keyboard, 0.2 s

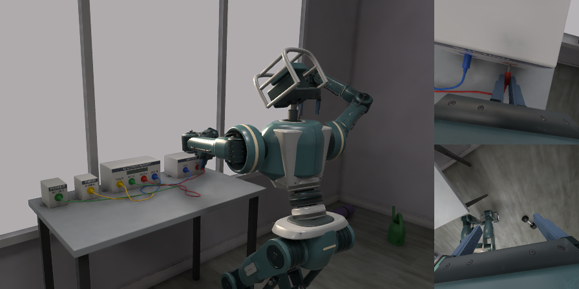R 494 197 1783, 0 100 0, 87 0 50, 110. L -73 509 1779, -25 93 27, 75 0 66, 11. Base. Camera 562, 0 21 98, 100 -2 0

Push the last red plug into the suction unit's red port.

L> a9 r1 w8 i1 j1 x11
